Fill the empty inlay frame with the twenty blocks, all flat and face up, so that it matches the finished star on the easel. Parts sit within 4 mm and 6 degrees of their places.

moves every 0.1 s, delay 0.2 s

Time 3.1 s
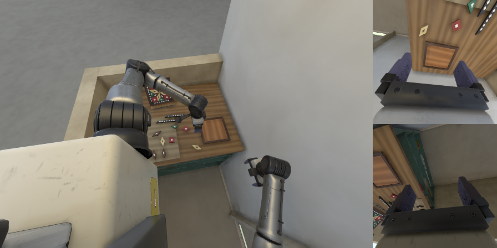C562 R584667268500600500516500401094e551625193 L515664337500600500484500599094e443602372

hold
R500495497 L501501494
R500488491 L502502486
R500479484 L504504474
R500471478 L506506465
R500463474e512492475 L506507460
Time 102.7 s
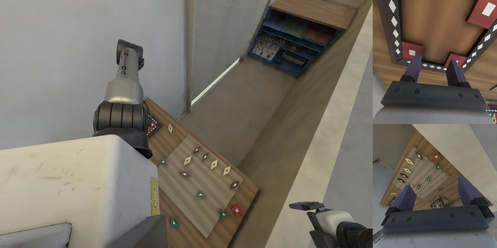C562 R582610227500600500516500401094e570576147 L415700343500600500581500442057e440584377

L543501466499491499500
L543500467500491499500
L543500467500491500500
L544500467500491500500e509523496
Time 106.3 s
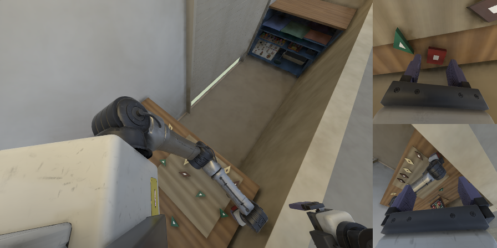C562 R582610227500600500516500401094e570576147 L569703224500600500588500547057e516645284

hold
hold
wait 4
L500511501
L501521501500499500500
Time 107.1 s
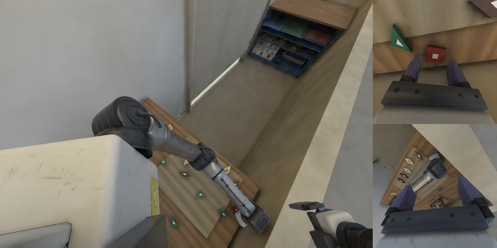C562 R582610227500600500516500401094e570576147 L570703224500600500588500547057e516645284

L500519500
L500511499
L500506500
L500504501
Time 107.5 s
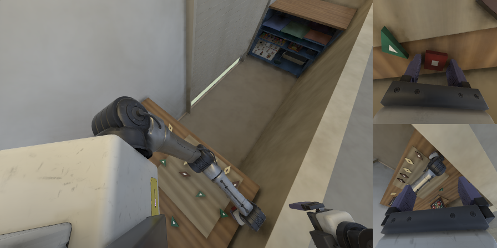C562 R582610227500600500516500401094e570576147 L570710224500600500588500548057e515645282

hold
hold
L500500500500500500460
L500500500500500500460
L500500500500500500460
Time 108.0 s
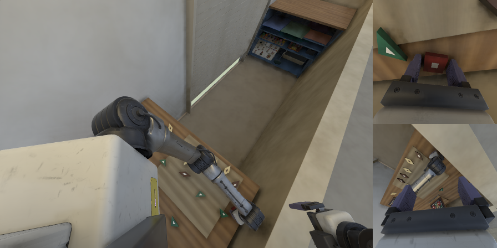C562 R582610227500600500516500401094e570576147 L570711224500600500588500548057e515645281

hold
hold
L500500500500500500460
L500500500500500500490
L500500500500500500490
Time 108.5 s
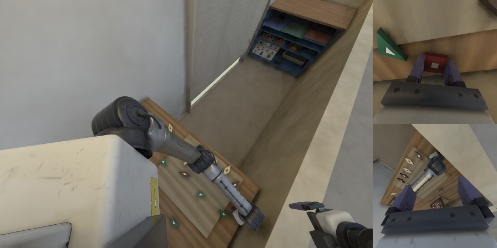C562 R582610227500600500516500401094e570576147 L570711224500600500588500548043e515645281

L500500500500500500490
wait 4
L500493500
L499485501
L495481506500501500500
L488481512500503500500
L480483520500505500500
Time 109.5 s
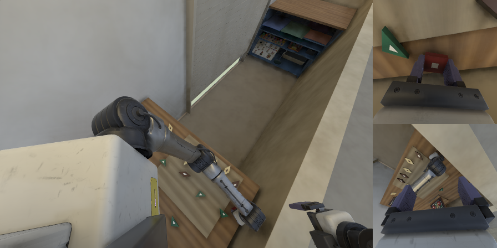C562 R582610227500600500516500401094e570576147 L569706225500600500588500547043e515646285

L473485526500506500500
L467491532500508501500e481506545
L462498536500509501500
L461501539500509501500
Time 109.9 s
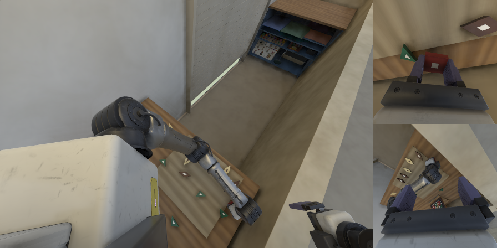C562 R582610227500600500516500401094e570576147 L560700234501600500591499541043e508649300

L460501539500509501500
L461501538500509500500
L461501538500509500500
L461501538500509501500
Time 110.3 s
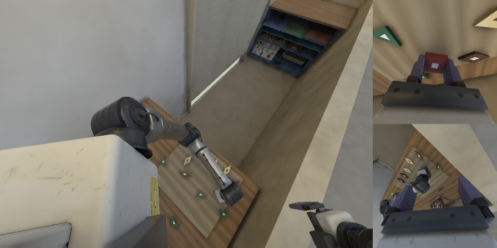C562 R582610227500600500516500401094e570576147 L544699250500600500596500528043e496649320

L461500538500509501500
L461500537500509500500
L461501538500509500500
L462501538500509500500
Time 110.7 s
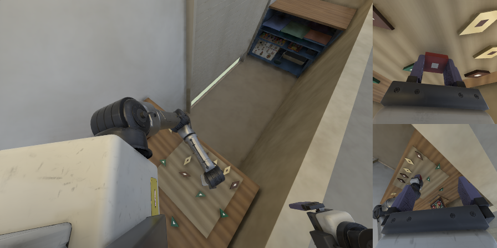C562 R582610227500600500516500401094e570576147 L525700269500600500599500513043e483644339

L462500538501509500500
L461500538500509501500
L462500538500509501500
L462500538500509500500
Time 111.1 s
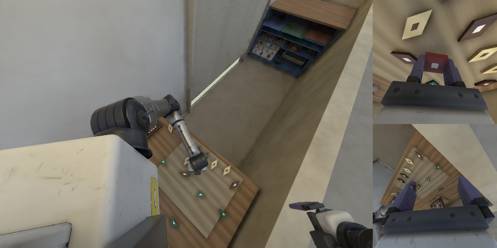C562 R582610227500600500516500401094e570576147 L508700285500600500600500499043e470633355

L461500537500509500500
L461500537500509500500
L462500538500509500500
L462500538500509500500
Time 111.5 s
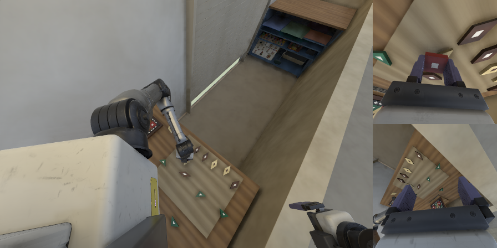C562 R582610227500600500516500401094e570576147 L493700299500600500599500487043e458617367

L461500538500509500500
L461500538500509500500
L461500538500509501500
L462500538500509501500
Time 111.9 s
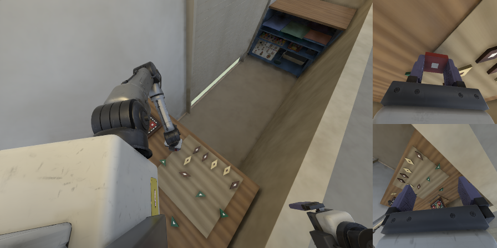C562 R582610227500600500516500401094e570576147 L477700316500600500597499474043e450600375

L462500538501508500500
L462500538501508500500
L461500537500509500500
L462500537500509500500
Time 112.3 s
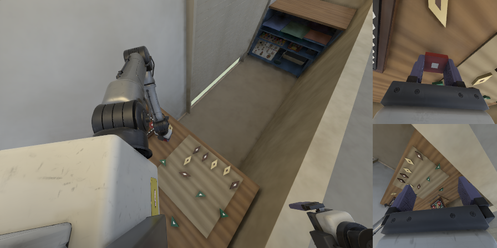C562 R582610227500600500516500401094e570576147 L460700333500600500592500461043e446585378

L461500538500509500500
L461500538500509500500
L461500538500509500500
L462500538500509500500
